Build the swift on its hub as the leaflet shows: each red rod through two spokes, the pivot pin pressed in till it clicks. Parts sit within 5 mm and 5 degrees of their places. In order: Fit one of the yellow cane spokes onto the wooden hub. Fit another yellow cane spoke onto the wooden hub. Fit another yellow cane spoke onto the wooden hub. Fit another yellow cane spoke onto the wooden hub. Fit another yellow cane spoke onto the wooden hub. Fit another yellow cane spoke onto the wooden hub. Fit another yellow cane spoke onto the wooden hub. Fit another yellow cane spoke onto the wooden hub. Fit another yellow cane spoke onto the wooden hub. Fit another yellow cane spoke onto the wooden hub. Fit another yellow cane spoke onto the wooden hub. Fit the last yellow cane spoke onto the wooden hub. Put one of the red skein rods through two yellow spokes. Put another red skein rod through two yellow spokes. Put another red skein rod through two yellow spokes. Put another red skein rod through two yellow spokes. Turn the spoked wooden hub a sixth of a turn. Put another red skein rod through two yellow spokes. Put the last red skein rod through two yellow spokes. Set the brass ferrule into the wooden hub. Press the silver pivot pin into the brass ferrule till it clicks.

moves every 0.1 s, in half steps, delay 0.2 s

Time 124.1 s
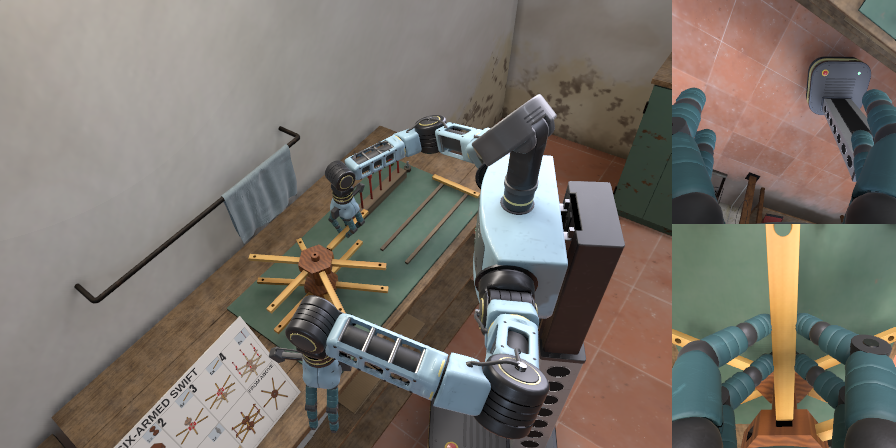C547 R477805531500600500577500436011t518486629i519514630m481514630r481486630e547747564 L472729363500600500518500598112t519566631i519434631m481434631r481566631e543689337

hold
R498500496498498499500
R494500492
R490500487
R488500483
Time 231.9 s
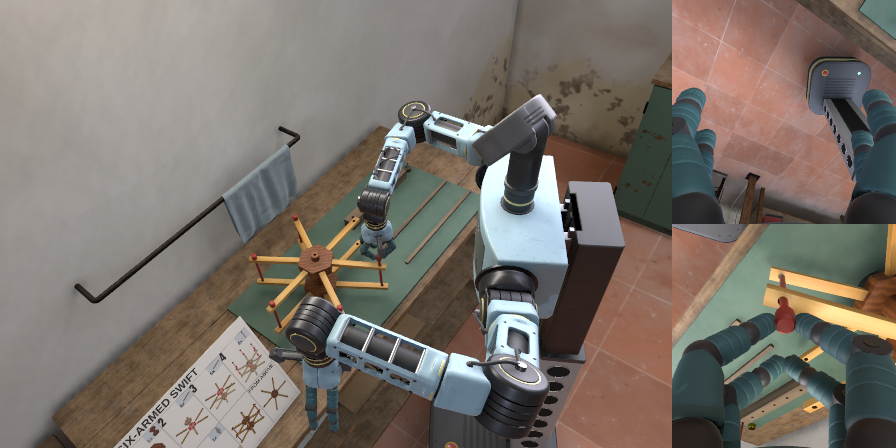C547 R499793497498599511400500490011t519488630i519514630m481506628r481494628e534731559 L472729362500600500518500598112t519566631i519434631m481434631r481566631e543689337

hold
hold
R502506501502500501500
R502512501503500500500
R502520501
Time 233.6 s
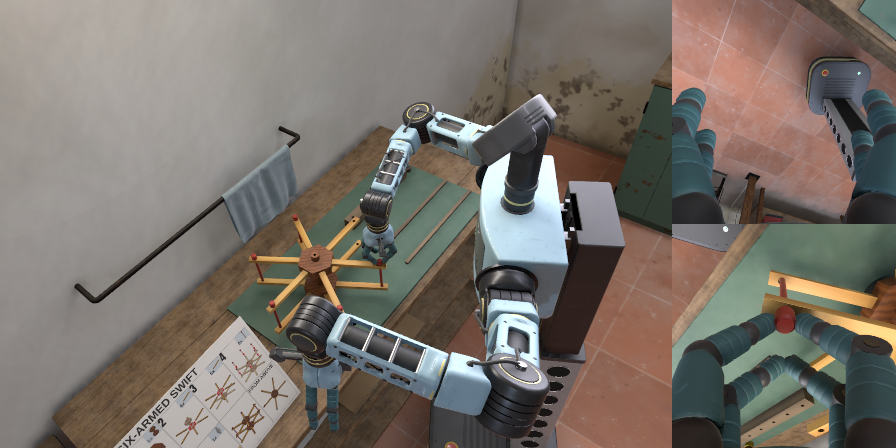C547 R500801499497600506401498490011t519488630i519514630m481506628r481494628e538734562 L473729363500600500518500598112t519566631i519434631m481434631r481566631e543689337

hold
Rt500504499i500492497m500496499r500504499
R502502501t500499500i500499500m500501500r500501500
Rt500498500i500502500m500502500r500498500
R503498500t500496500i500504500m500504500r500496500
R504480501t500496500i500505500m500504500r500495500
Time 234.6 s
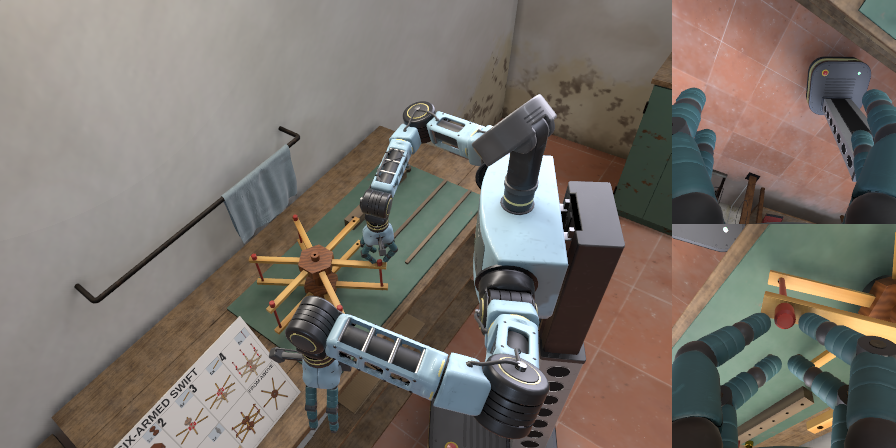C547 R500799499497600506401497490021t519482631i519519631m481511629r481490629e539734562 L472729362500600500518500598112t519566631i519434631m481434631r481566631e543689337

R522484624500480500500m500505501
R525494640501478498500t500499500m500503501r500497501
R527500644501476498500
R526502645501476498500
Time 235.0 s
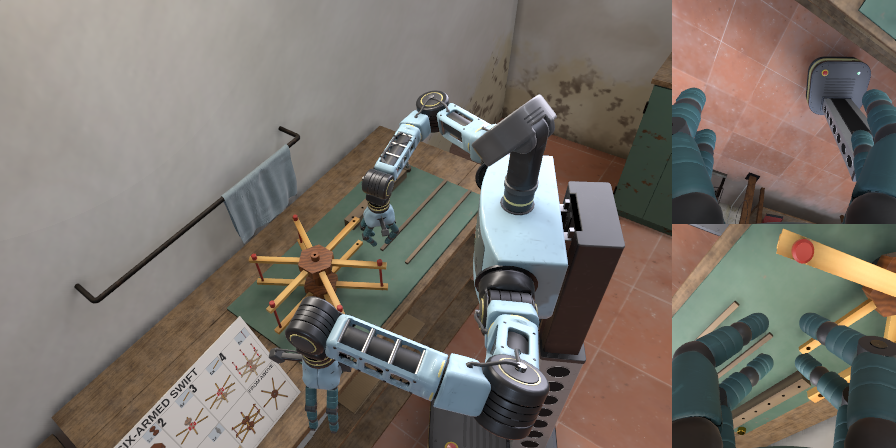C547 R502793513496600505402497482022t519481631i519519631m481517630r481483630e551730570 L472729362500600500518500598112t519566631i519434631m481434631r481566631e543689337

R524504644501476498500r500499500
R524504644503476500500
R527506644503474500500
R527506644503474500500
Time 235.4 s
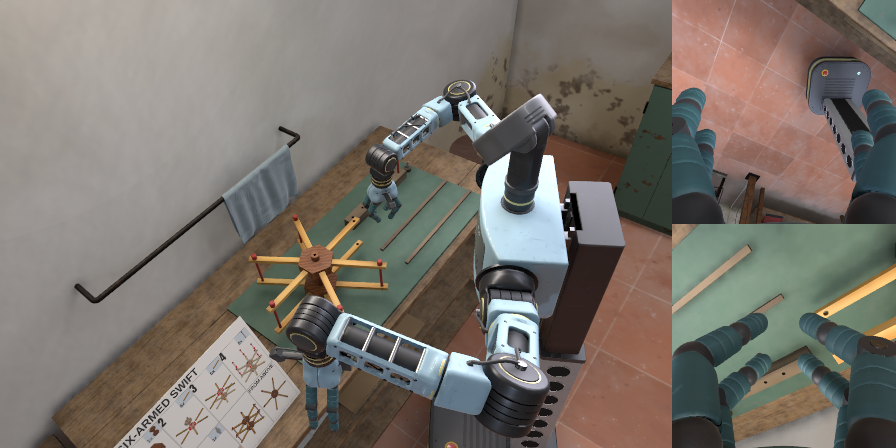C547 R505793536496600504405498469023t519481631i519519631m481519631r481481631e570729577 L473729363500600500518500598112t519566631i519434631m481434631r481566631e543689337

R527508644503474500500
R526508645503476500500
R526510645503476500500
R524508644503474500500
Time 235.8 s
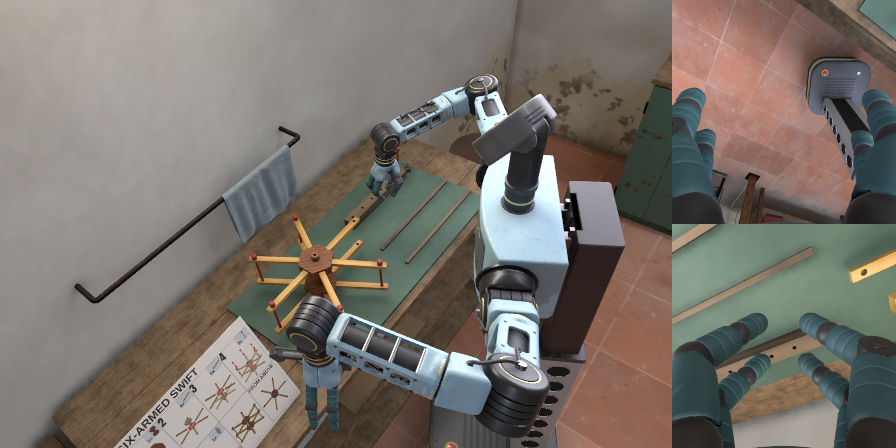C547 R509794560496600504411498455023t519481631i519519631m481519631r481481631e585727578 L473729363500600500518500598112t519566631i519434631m481434631r481566631e543689337

R525510642503474500500
R525510642503474500500
R525510642503474500500
R525510642503476500500
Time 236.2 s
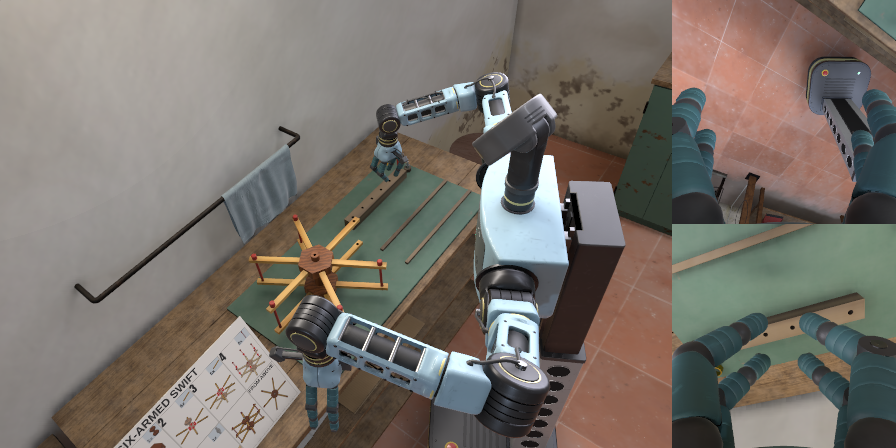C547 R513796584495600504418498443023t519481631i519519631m481519631r481481631e591726577 L473729363500600500518500598112t519566631i519434631m481434631r481566631e543689337

R524512641503476500500
R524516641503478500500
R522520634503480500500
R518520613504484501500
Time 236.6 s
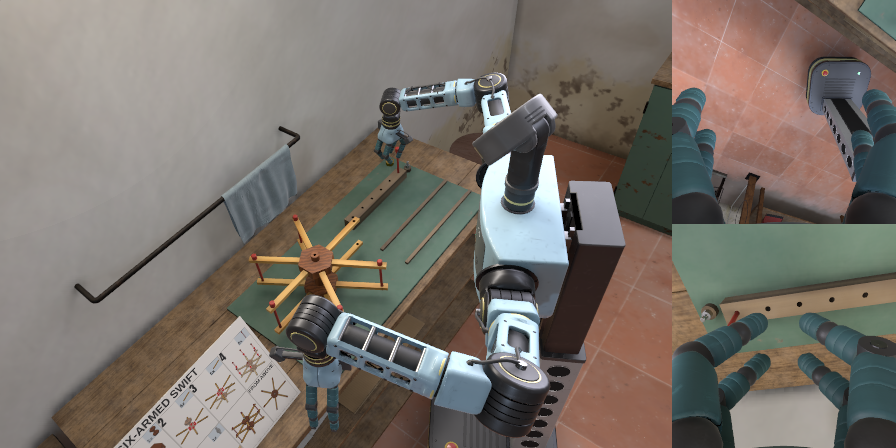C547 R517798608495600503427498432023t519481631i519519631m481519631r481481631e589727577 L473729363500600500518500598112t519566631i519434631m481434631r481566631e543689337

R513516585504488501500e448510501
R508510550e463504501
Re479498501
R501500506503498500500
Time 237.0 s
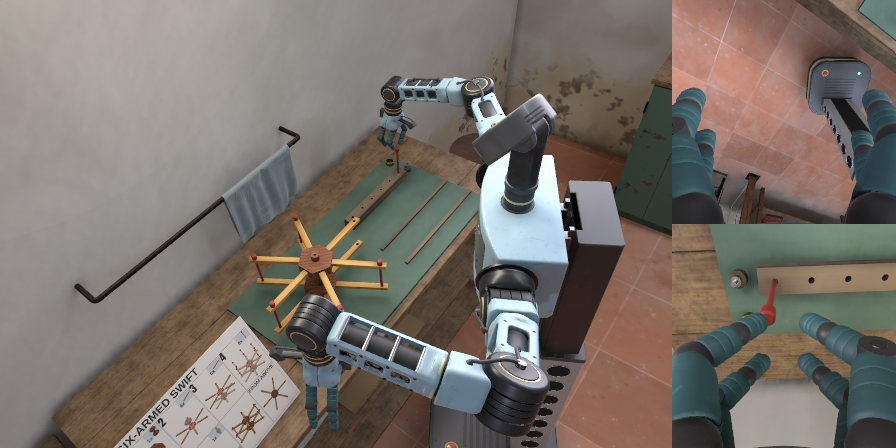C547 R520801628494600503434498425023t519480631i519519631m481519631r481481631e580729578 L473729363500600500518500598112t519566631i519434631m481434631r481566631e543689337

hold
hold
hold
hold
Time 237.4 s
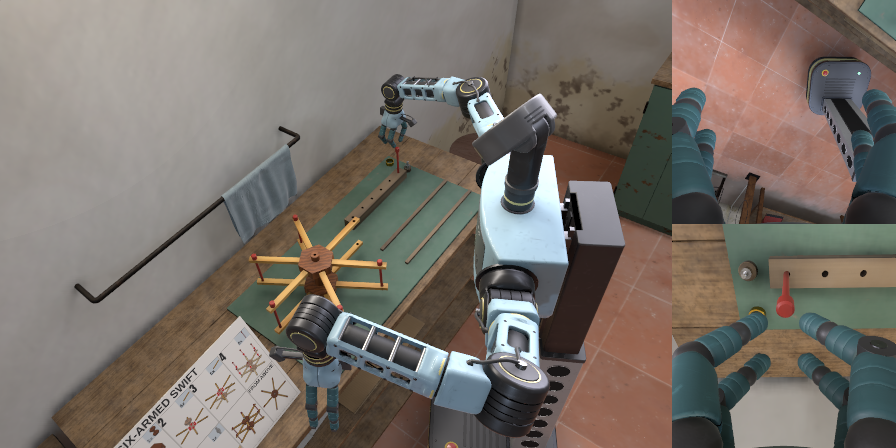C547 R521802631494600504435499424023t519480631i519519631m481519631r481481631e578729578 L473729363500600500518500598112t519566631i519434631m481434631r481566631e543689337

hold
hold
R501498496
hold
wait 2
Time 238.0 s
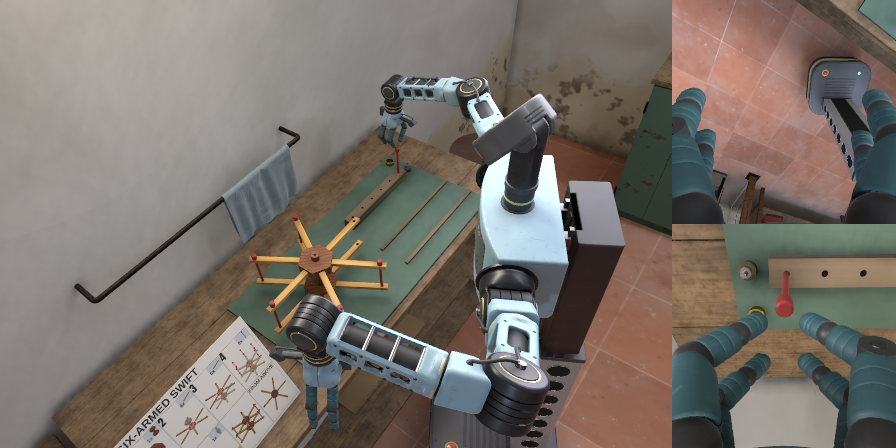C547 R521802631495600504436500424023t519480631i519519631m481519631r481481631e578729578 L473729363500600500518500598112t519566631i519434631m481434631r481566631e543689337

R501516498496500499500
R503532500493500499500
R501538498
R501532498t500504500i500496500m500495500r500505500
R501520498
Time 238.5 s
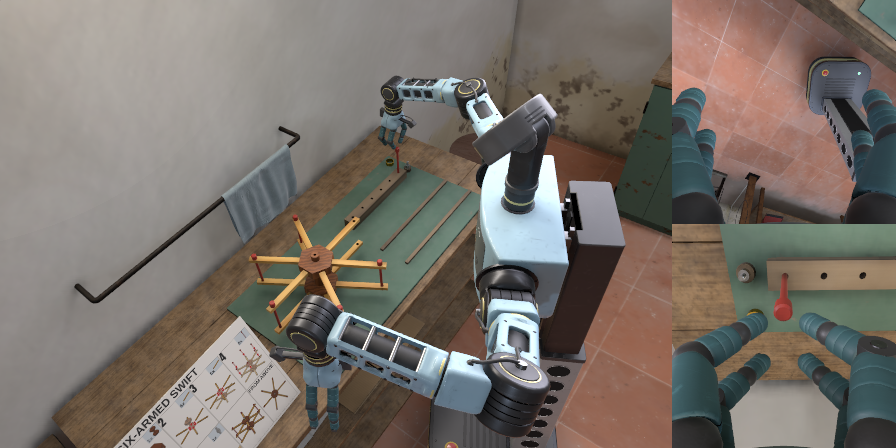C547 R521804631495600502436499424023t519480631i519519631m481519631r481481631e576730577 L473729363500600500518500598112t519566631i519434631m481434631r481566631e543689337

R503512497t500504500m500495500
Rt500505500i500496500m500495500r500505500
Ri500496500
Rt500501500i500499500m500499500r500501500
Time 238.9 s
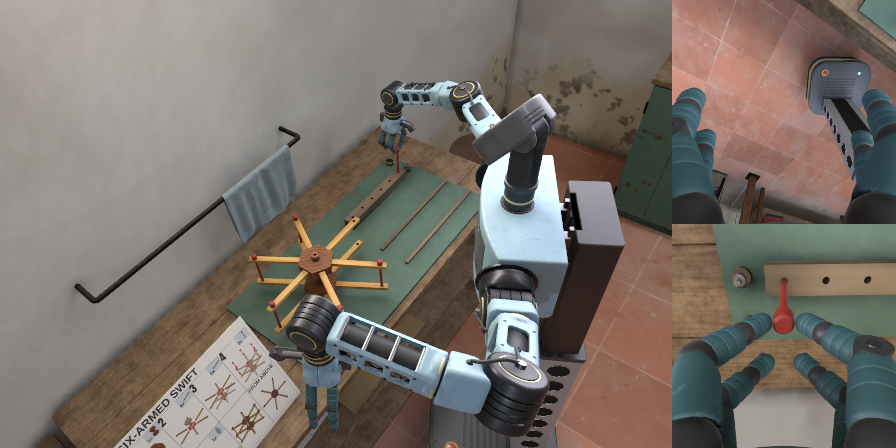C547 R521809631495600501436497424016t519484631i519516631m481515631r481485631e574731577 L473729363500600500518500598112t519566631i519434631m481434631r481566631e543689337

R501496498t500503499i500494498m500495498r500505498
R502480501t500506497i500488495m500490495r500510495
R502458501t500509496i500485494m500487494r500512494
R502426501i500487494
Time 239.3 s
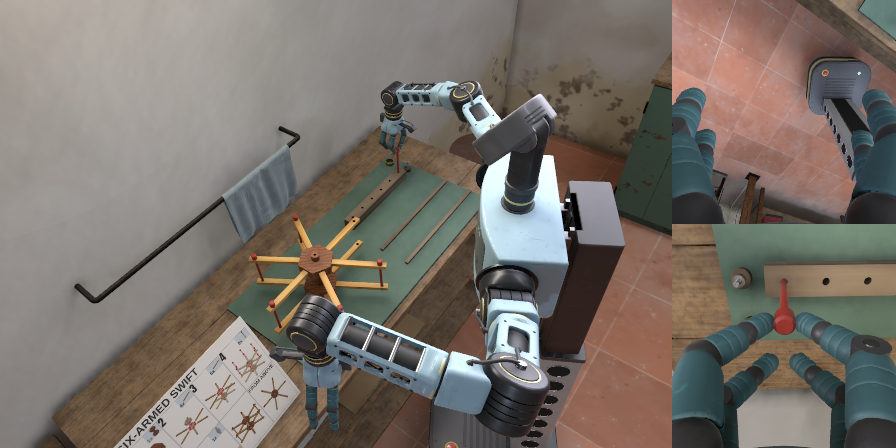C547 R521809631495600501436498424013t519486631i519515631m481512631r481488631e574731577 L473729363500600500518500598112t519566631i519434631m481434631r481566631e543689337

R500402497t500509497i500486495m500492497r500508497
R491390480i500486494
R480394455
R467410426
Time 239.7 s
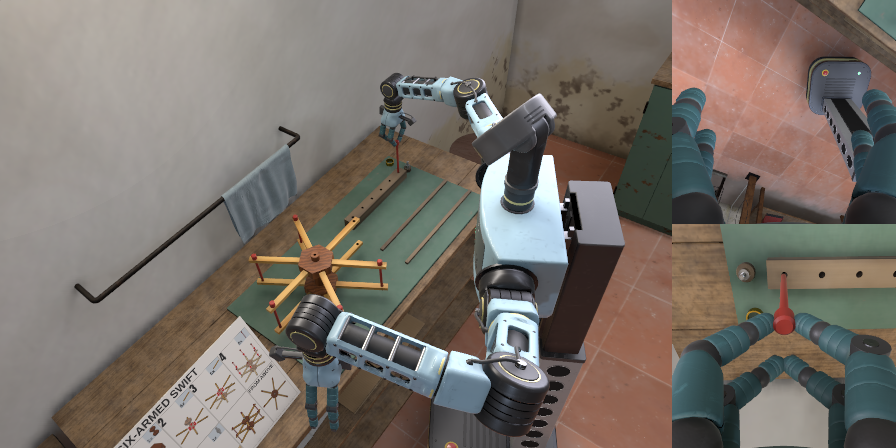C547 R520799631495600501436497424011t519487630i519514630m481506628r481494628e577729577 L473729363500600500518500598112t519566631i519434631m481434631r481566631e543689337

R459428402
R451442387
R449448380500500500500
R448450377
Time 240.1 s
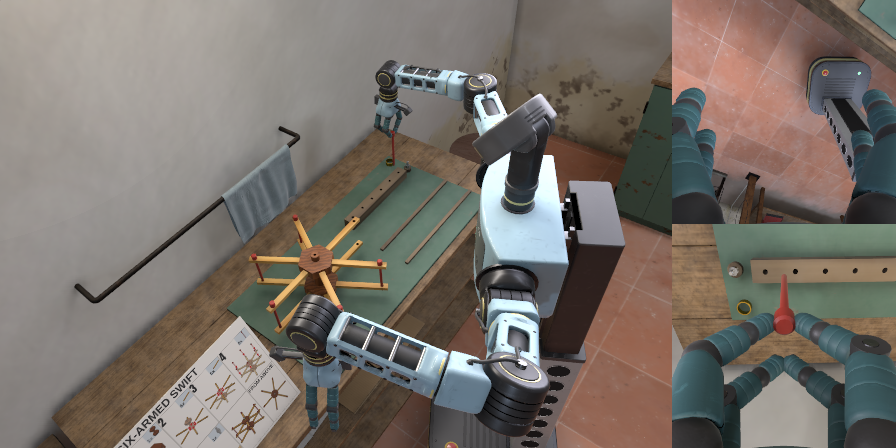C547 R516784621495600502436498424011t519487631i519514630m481506629r481494628e582726578 L473729363500600500518500598112t519566631i519434631m481434631r481566631e543689337

R448450377500500500500
R448452377
R448452377500500500500
R448452377e454488496
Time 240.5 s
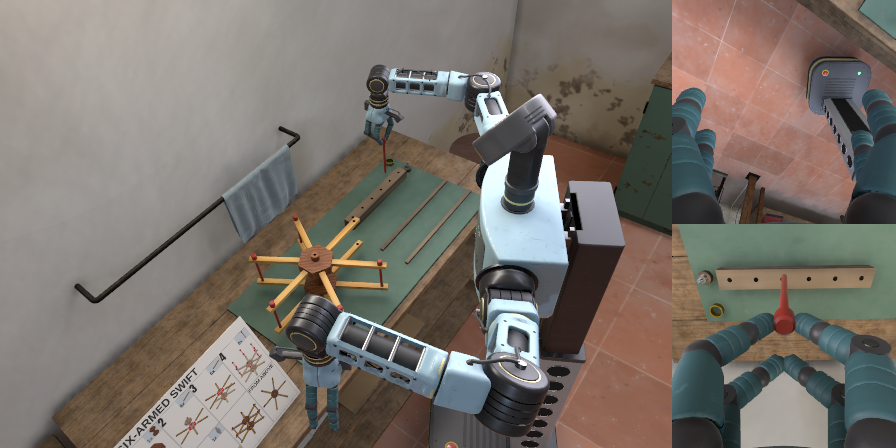C547 R507776602495600502435499424011t519487631i519514630m481506629r481494628e583725578 L473729363500600500518500598112t519566631i519434631m481434631r481566631e543689337

R447452376500500500500e445482494
R447456376
R447462376500500500500
R448474374500500500500
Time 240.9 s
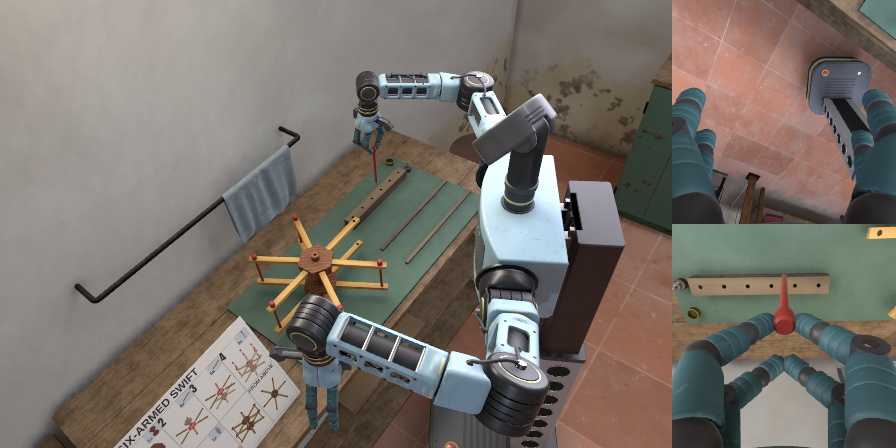C547 R498768582495600503435499424011t519487631i519514630m481506629r481494628e577723578 L473729363500600500518500598112t519566631i519434631m481434631r481566631e543689337

R446488373
R446498373500500500500
R448502377
R456504396
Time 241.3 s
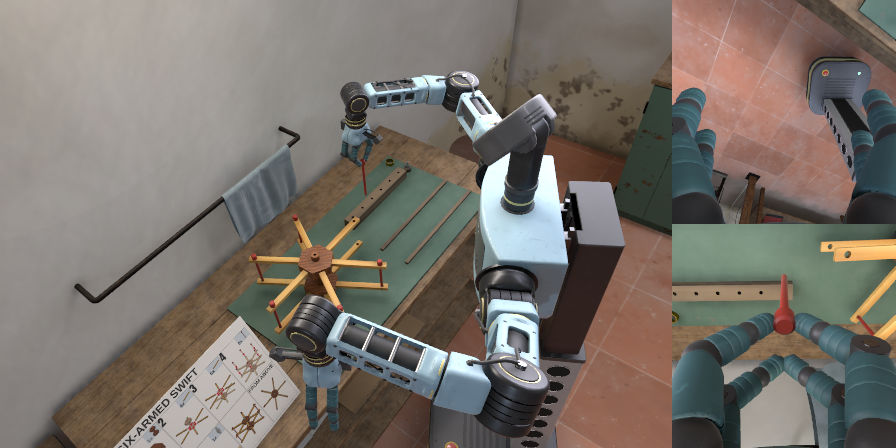C547 R489763562495600504435500424011t519487631i519514630m481506629r481494628e565721576 L473729363500600500518500598112t519566631i519434631m481434631r481566631e543689337

R468504422e445488476
R481502454e470494486
Re484494492
hold
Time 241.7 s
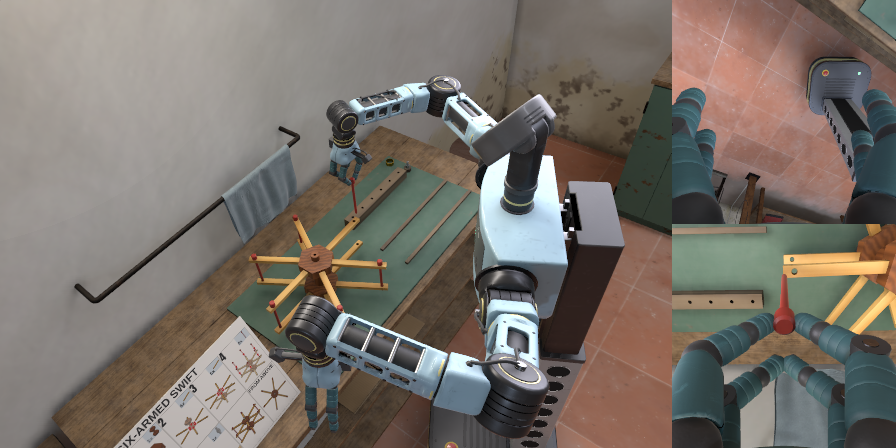C547 R481764544496600505435501424011t519487631i519514630m481506629r481494628e553720571 L472729363500600500518500598112t519566631i519434631m481434631r481566631e543689337

R503500500
hold
hold
hold
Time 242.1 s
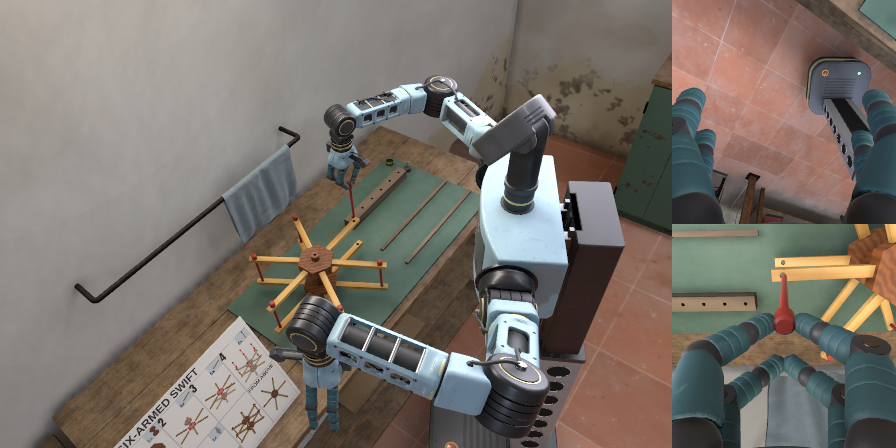C547 R479764541495600504435500424011t519487631i519514630m481506629r481494628e551719570 L473729363500600500518500598112t519566631i519434631m481434631r481566631e543689337

R503498500502500501500
R503498503
hold
hold
hold
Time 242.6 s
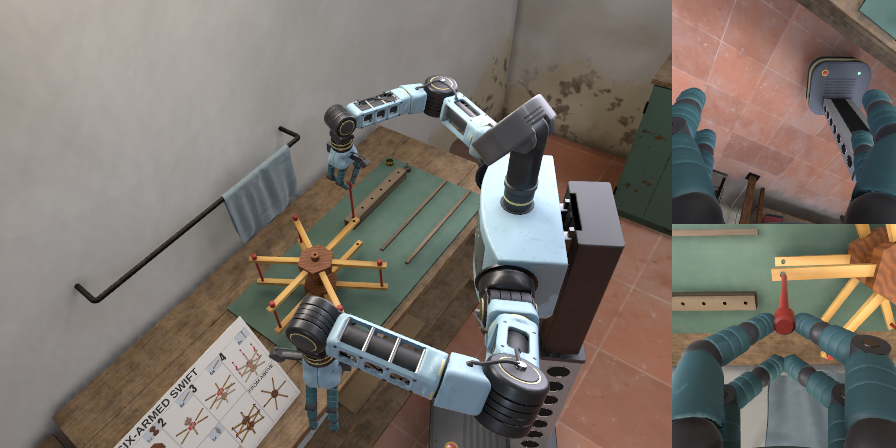C547 R479764541495600505435500424011t519487631i519514630m481506629r481494628e551719570 L473729363500600500518500598112t519566631i519434631m481434631r481566631e543689337

R499508504497500497500
R497516510495500496500
R497522510
R498520506
R500522503
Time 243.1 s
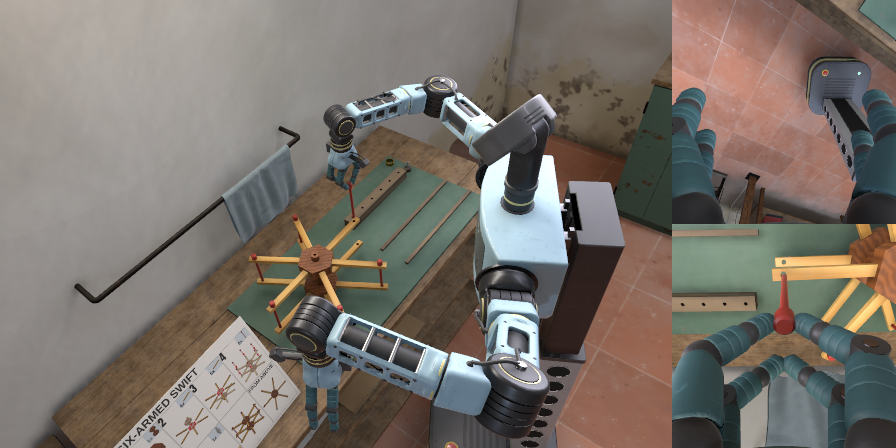C547 R479765542496600503435500424011t519487631i519514630m481506629r481494628e551720570 L473729363500600500518500598112t519566631i519434631m481434631r481566631e543689337

R503526500
R504540498
R504556498
R503584500
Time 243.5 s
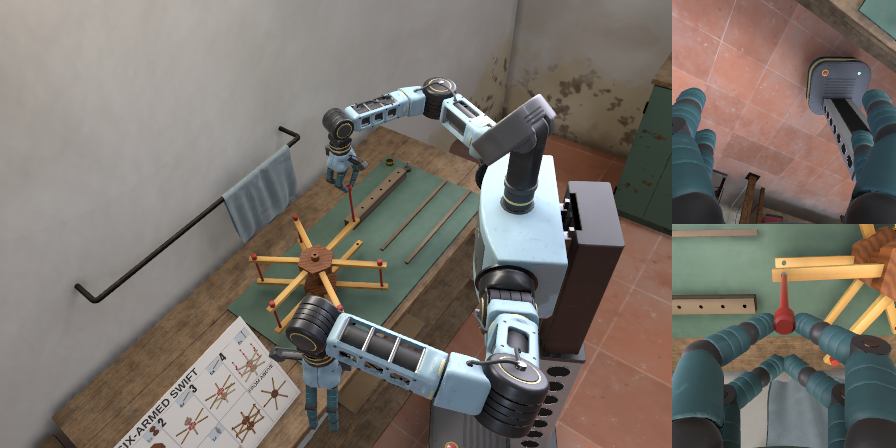C547 R478769543497600503435500424011t519487631i519514630m481506629r481494628e551721570 L472729363500600500518500598112t519566631i519434631m481434631r481566631e543689337

R503604500
R506608499
R504594498e493524496
R504562498
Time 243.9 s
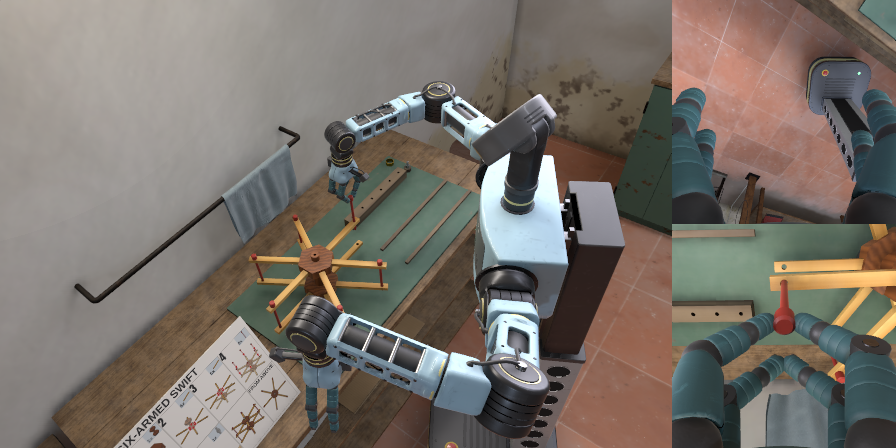C547 R479781543497600503435500424011t519487631i519514630m481506629r481494628e551725571 L473729363500600500518500598112t519566631i519434631m481434631r481566631e543689337

hold
hold
hold
hold
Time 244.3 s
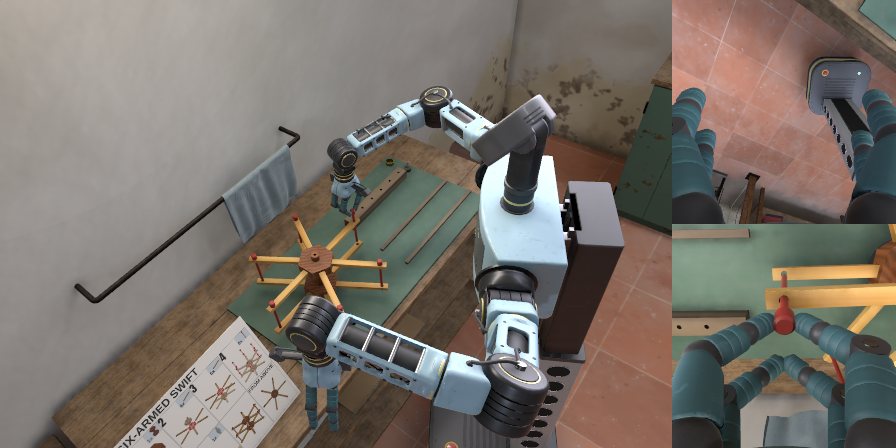C547 R479793542497600503435500424011t519487631i519514630m481506629r481494628e551728570 L472729363500600500518500598112t519566631i519434631m481434631r481566631e543689337

R502506501
R502512501
R503518500
R503522500
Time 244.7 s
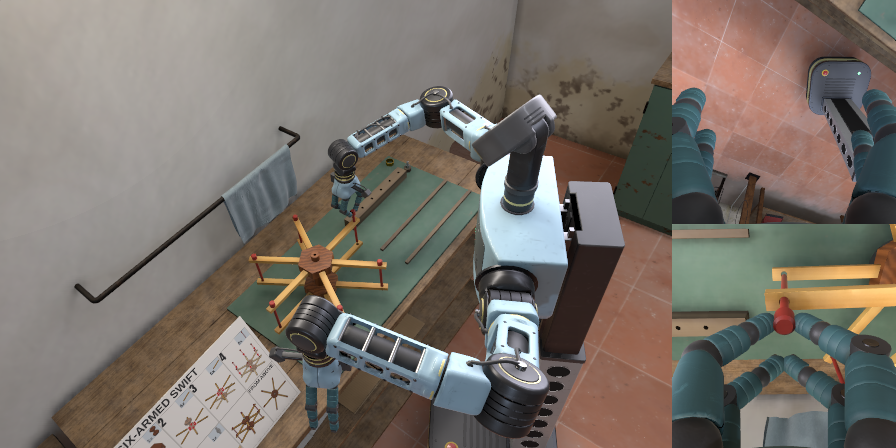C547 R479794542497600503435500424011t519487631i519514630m481506629r481494628e551728570 L473729363500600500518500598112t519566631i519434631m481434631r481566631e543689337

R503528500
R503530500
R505524497502500501500
R507518495503500503500
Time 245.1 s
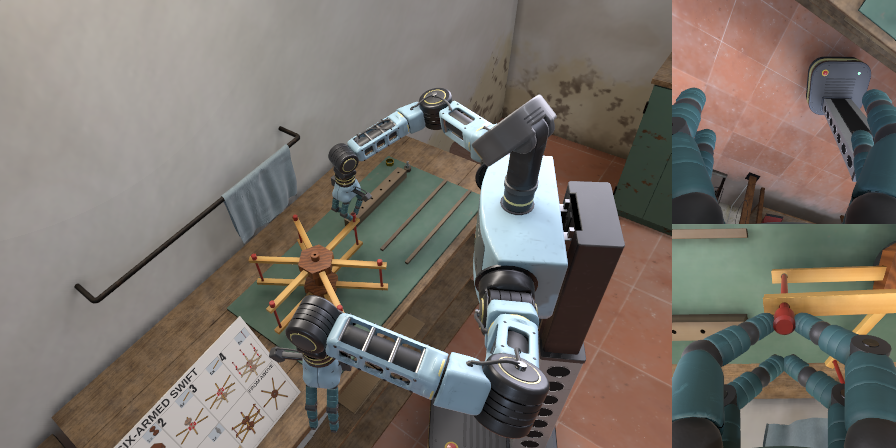C547 R479798542497600503435500424011t519487631i519514630m481506629r481494628e550730570 L473729363500600500518500598112t519566631i519434631m481434631r481566631e543689337

R508510496
hold
R504500498
hold
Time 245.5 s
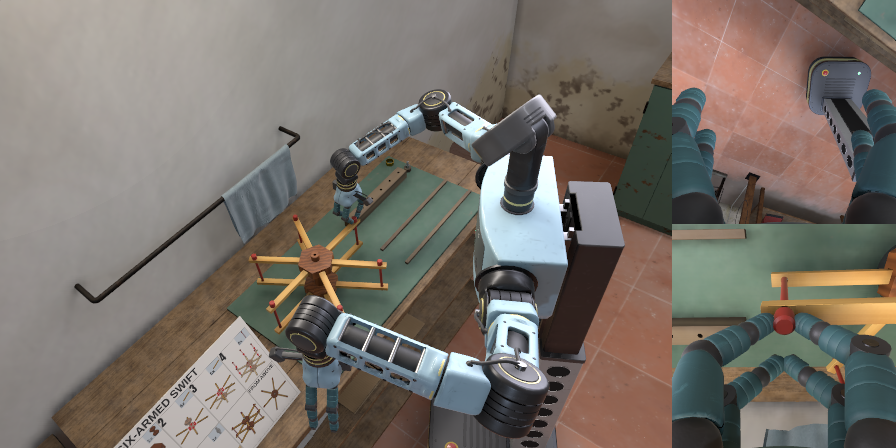C547 R480801542496600504435500424011t519487631i519514630m481506629r481494628e550731570 L473729363500600500518500598112t519566631i519434631m481434631r481566631e543689337

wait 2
R502498501 L503502500
Re500506500 L503510500e497510500
Re502512501 L503520500e497520500
Re502520501 L503528500e497530500
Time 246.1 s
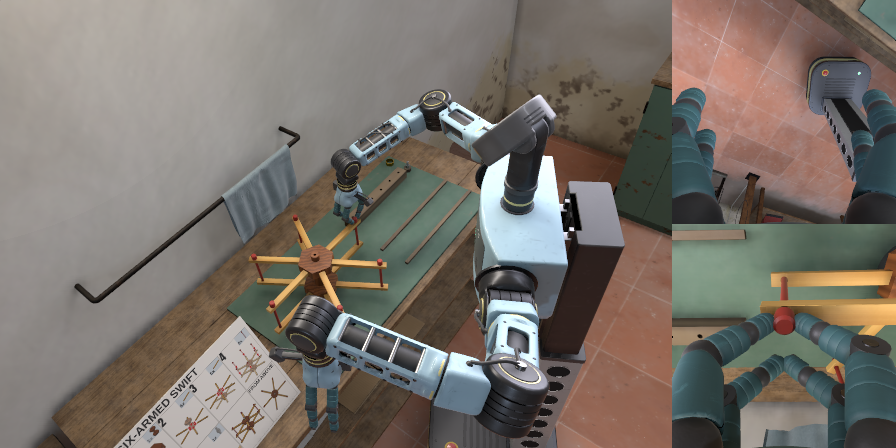C547 R480801541496600504435500424011t519487631i519514630m481506629r481494628e551731570 L472729363500600500518500598112t519566631i519434631m481434631r481566631e543689337

R503496500e503526503 L503536500e499536502
Re503530503 L504542501e499542502
Re502534501 L504546501e499548502
Re502536501 L504548501e497550503
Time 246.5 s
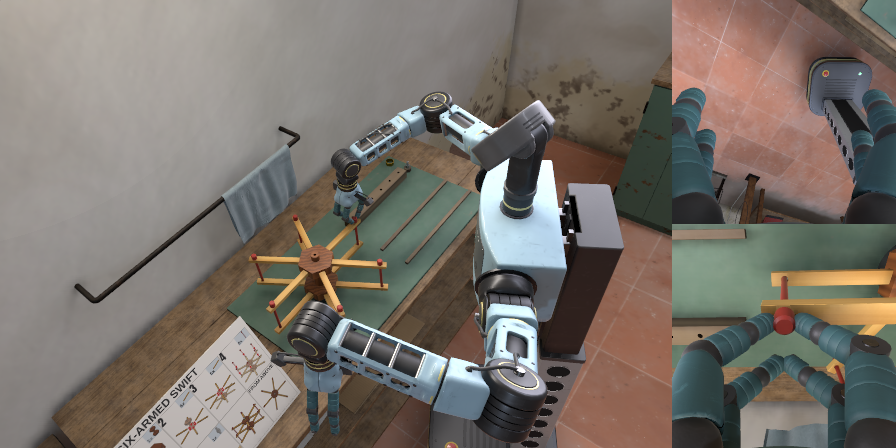C547 R480801542496600504435500424011t519487631i519514630m481506629r481494628e551734571 L472733363500600500518500598112t519566631i519434631m481434631r481566631e543694337

Re500538500 L503550500e497550503
R502500501e500536500 L503548500e497548503
R502500501e498534499 L503544500e497544500
Re498528499 L503538500e497540500
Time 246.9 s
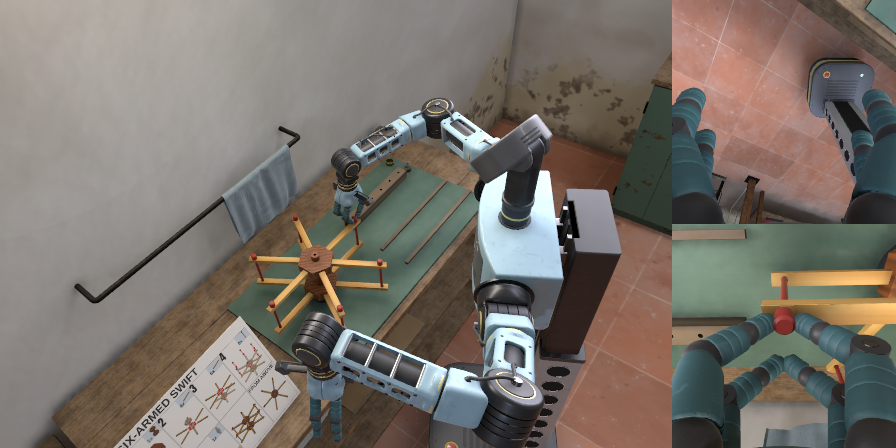C547 R480801542495600504435500424011t519487631i519514630m481506629r481494628e552739571 L473741363500600500518500598112t519566631i519434631m481434631r481566631e543702337

R503500500e498524499 L503532500e497532500
Re498518499 L503524500e497522503
Le497512503
hold
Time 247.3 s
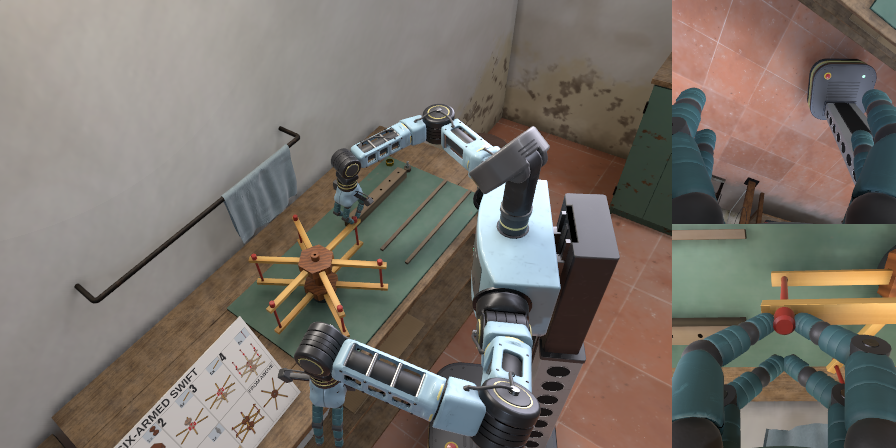C547 R480801542496600504435500424011t519487631i519514630m481506629r481494628e552744571 L473748363500600500518500598112t519566631i519434631m481434631r481566631e543709337

hold
hold
R503502500t500507497i500487495m500493497r500506497
Rt500503499i500495498m500497499r500503499
Rt500499500i500501500m500501500r500499500
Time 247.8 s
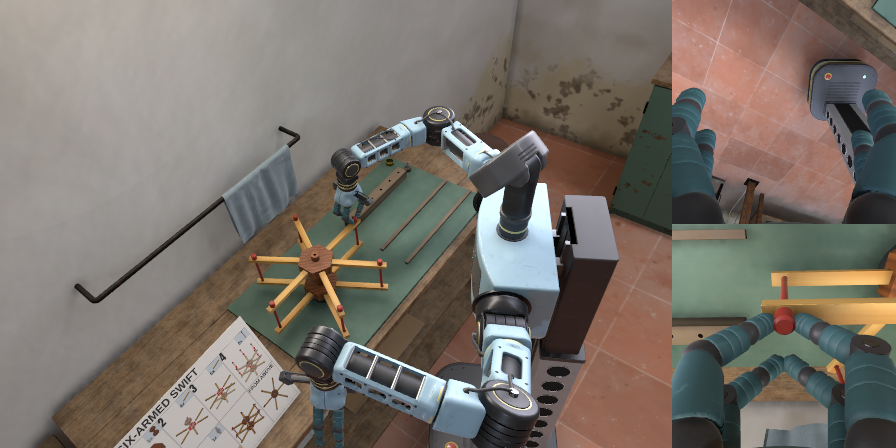C547 R480801542496600504435500424011t519487631i519514630m481506629r481494628e552746571 L473750363500600500518500598112t519566631i519434631m481434631r481566631e543711337

R502498501t500497500i500503500m500503500r500497500
R502482501t500495500i500505500m500505500r500495500
R502466504t500499500i500502500
R511454525503502503500t500494500i500507500m500510501r500490501
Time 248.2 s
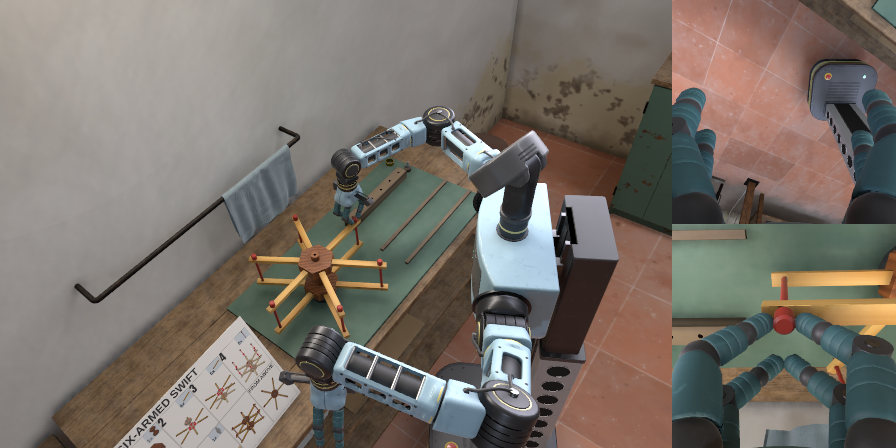C547 R480801542496600504435500424015t519485631i519516631m481508629r481492629e552746571 L473750363500600500518500598112t519566631i519434631m481434631r481566631e543711337

R521452553506506505500t500489500i500511500m500517502r500483502
R533464586509510508500t500489500m500516502r500484502
R541482611511512509500m500512501
R545496625512514510500t500497500
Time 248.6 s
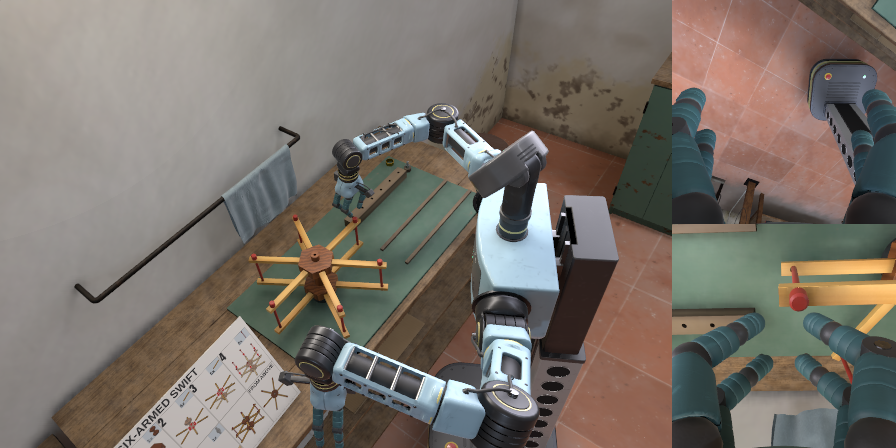C547 R481794547494600506434500425032t519476631i519524631m481520630r481480630e554744572 L472750362500600500518500598112t519566631i519434631m481434631r481566631e543711337

R547504629515516510500r500497500
R545512631515516510500 L502500501
R547518629515516510500
R545524628515514510500
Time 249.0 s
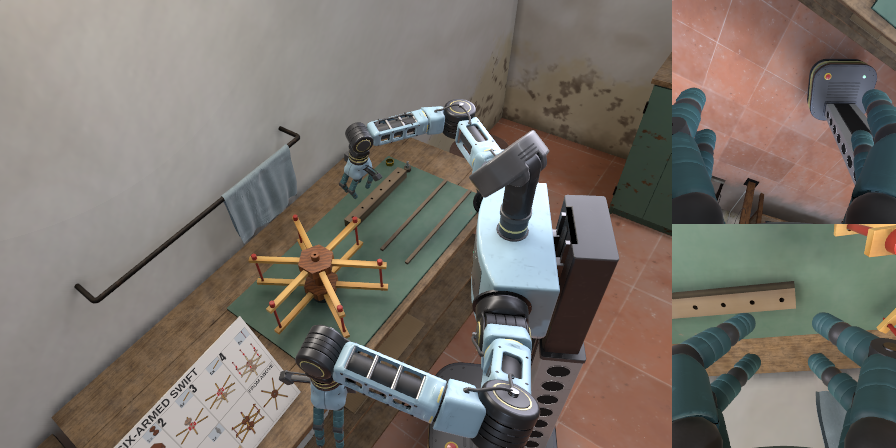C547 R488793567489599513428501431041t519471631i519529631m481528631r481472631e567745576 L473750363500600500518500598112t519566631i519434631m481434631r481566631e543711337

R546530626515514510500
R546534626515516510500
R545538625515516510500
R545540625515516510500
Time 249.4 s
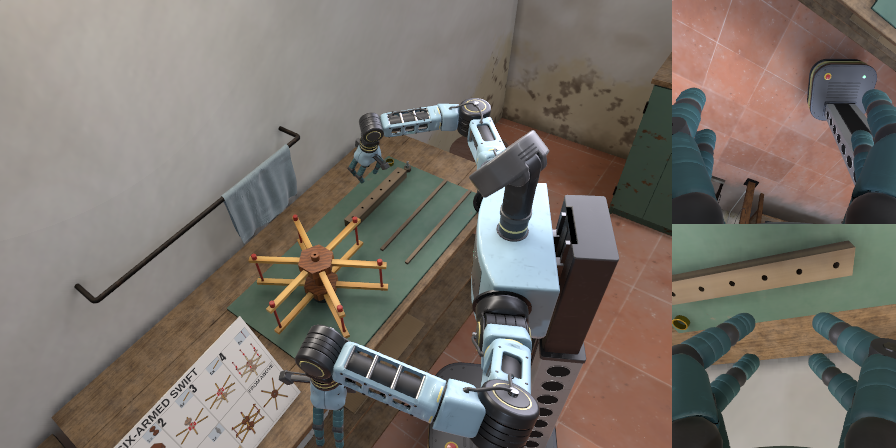C547 R495798589485596522422502437042t519471631i519529631m481529631r481471631e579747578 L473750363500600500518500598112t519566631i519434631m481434631r481566631e543711337

R543542624517514511500
R545542625517514511500
R545542625517514511500
R543542624514514511500
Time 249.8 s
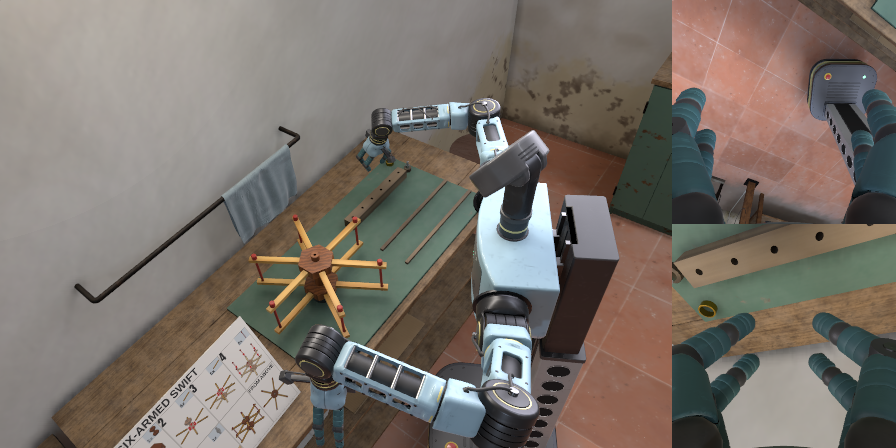C547 R502804610482593531417502444042t519471631i519529631m481529631r481471631e586748578 L473750363500600500518500598112t519566631i519434631m481434631r481566631e543710337

R543544624514516511500
R542552620515514510500
R541562614514514509500
R537576603512512507500
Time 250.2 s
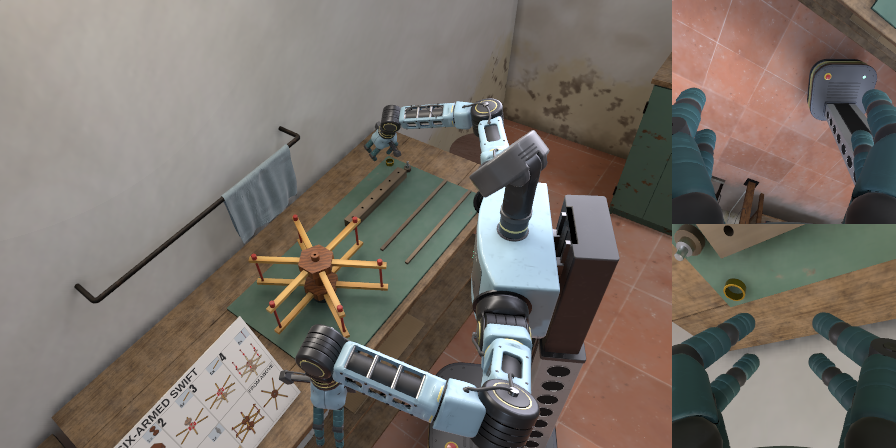C547 R509812631479590539412501452042t519471631i519529631m481529631r481471631e589748577 L473750363500600500518500598112t519566631i519434631m481434631r481566631e543710337

R533584592509510508500
R527576574508506506500e451518503
R518558554507504504500
R510532532
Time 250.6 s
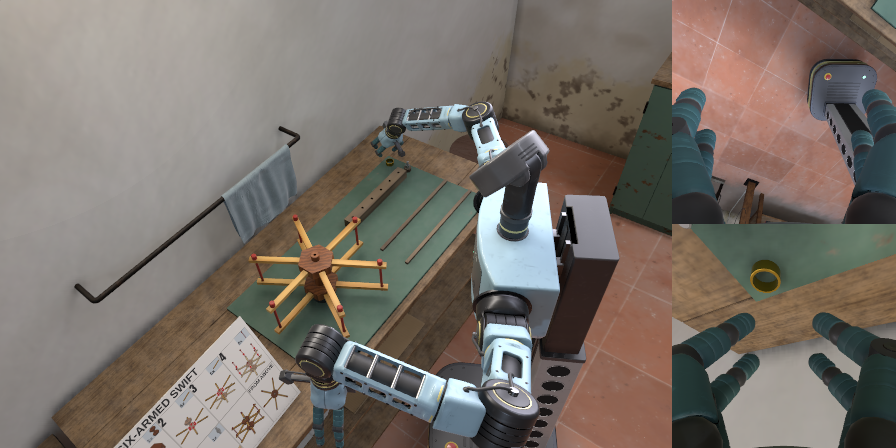C547 R515824648479586546410500457042t519471631i519529631m481529631r481471631e584751578 L473750363500600500518500598112t519566631i519434631m481434631r481566631e543710337

R504514514
hold
hold
hold
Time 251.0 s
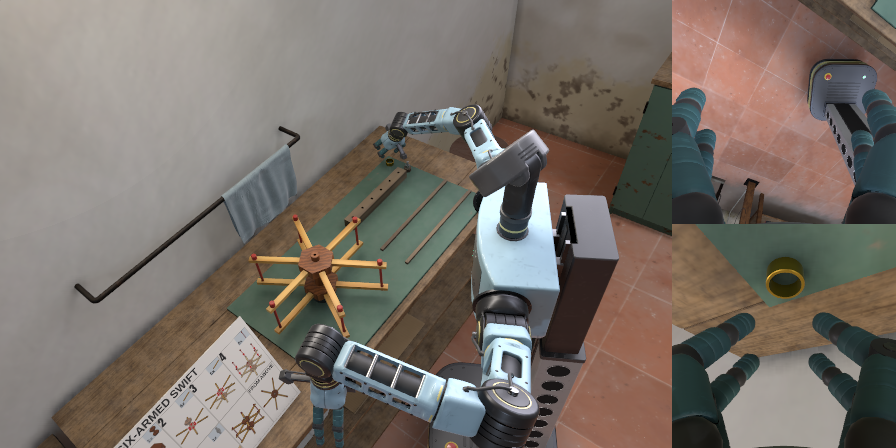C547 R516830653478585548409500459042t519471631i519529631m481529631r481471631e578753577 L473750363500600500518500598112t519566631i519434631m481434631r481566631e543710337

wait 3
R499498494
hold
hold
R501498498
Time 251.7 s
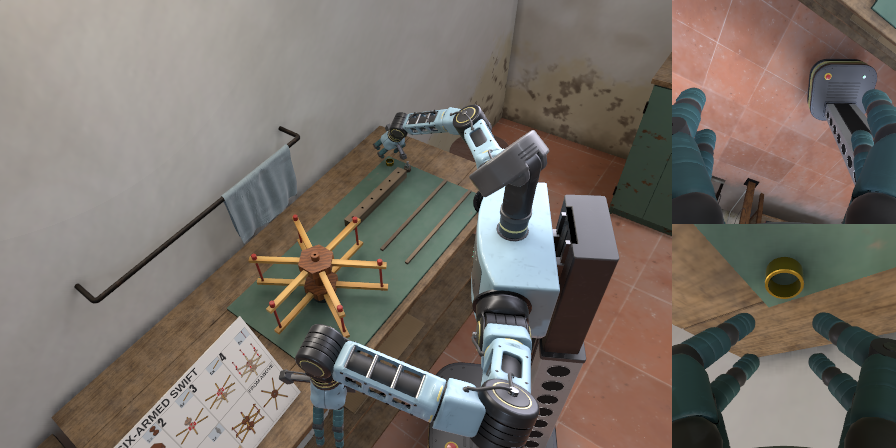C547 R516830653478585548409500459042t519471631i519529631m481529631r481471631e578753577 L473750363500600500518500598112t519566631i519434631m481434631r481566631e543710337

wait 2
R504524495
R505546494500500503500
R505556494
R504548495t500506500i500495500m500494500r500505500
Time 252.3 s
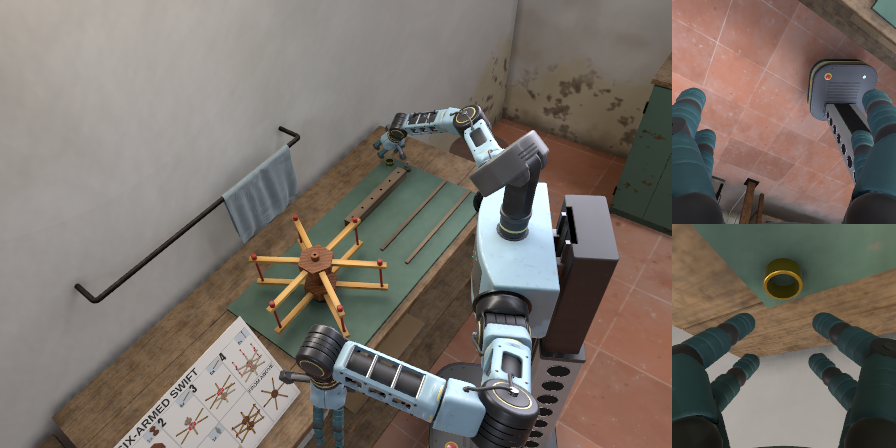C547 R516831653478585548409500459042t519471631i519529631m481529631r481471631e578753577 L473750363500600500518500598112t519566631i519434631m481434631r481566631e543710337

R503530497t500512500i500489500m500488500r500512500
R500516497t500512500i500489500
Rt500502500i500497500m500497500r500503500
R500504497500500500500t500503498i500493498m500495498r500505498
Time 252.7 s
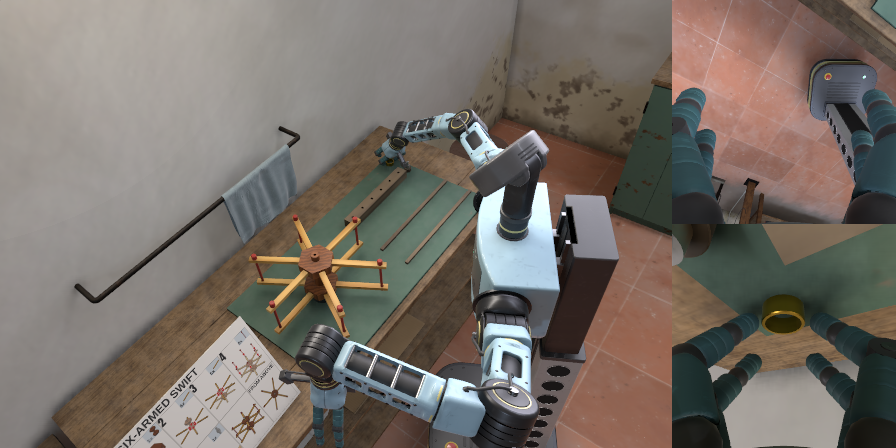C547 R516840653477585548409499459033t519476631i519525631m481524631r481475631e575756577 L473750363500600500518500598112t519566631i519434631m481434631r481566631e543710337

Rt500508497i500486495m500490496r500509496
R500500500t500510496i500485495m500488495r500512495
R501484498t500512497i500483495m500489496r500511496
R503464500
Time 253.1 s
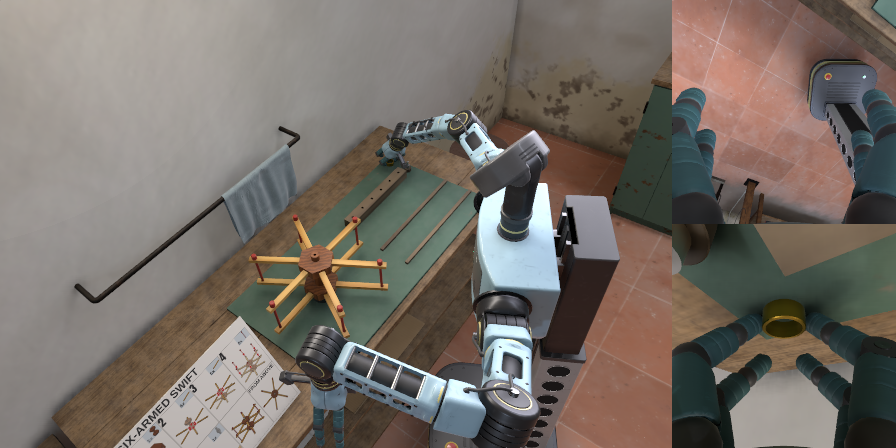C547 R516840652478585548409499459027t518478631i519522631m481516630r481483629e574756577 L473750363500600500518500598112t519566631i519434631m481434631r481566631e543710337

R501430498t500510498i500486496m500499500r500501500
R503408500t500506499i500490498m500505503r500495503
R501406498t500504499i500492498m500507503r500493503
R503424500t500506498i500490497m500504502r500496502
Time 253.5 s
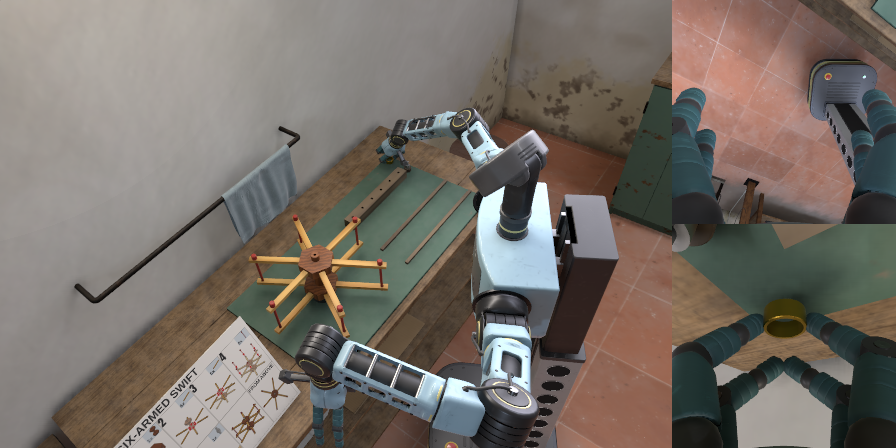C547 R516836652478585548409499459026t518480631i519522631m481507626r481492626e577754577 L473750363500600499518500598112t519566631i519434631m481434631r481566631e543710337

R503452500t500507498i500488496m500500499r500500499
R501476498t500508498i500486496m500497499r500503499
Rt500509497i499485495m500495498r500505498
Rt501510497i499483494m500495498r500505498
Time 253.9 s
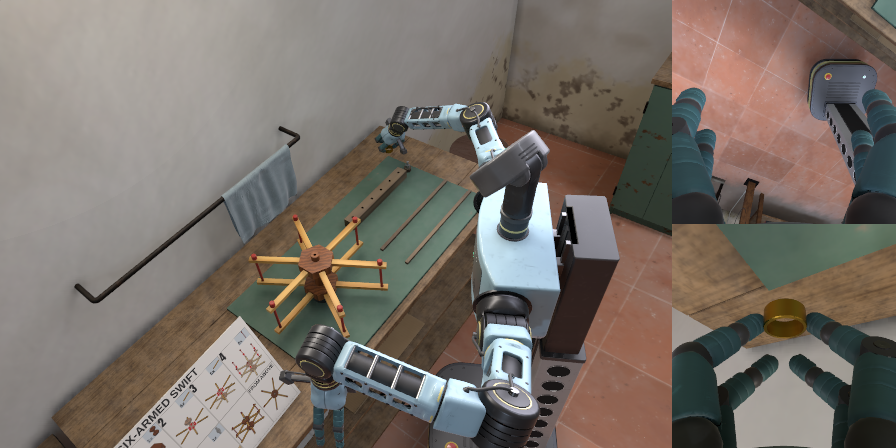C547 R517823652478585548409499459027t518480631i519522631m481512629r481488629e583751578 L473750363500600500518500598112t519566631i519434631m481434631r481566631e543710337

Rt501511496i499482494m500495498r500505498
Ri499482494r500503499
R498494490500498500500i499483494m500498499
R490486474500496500500
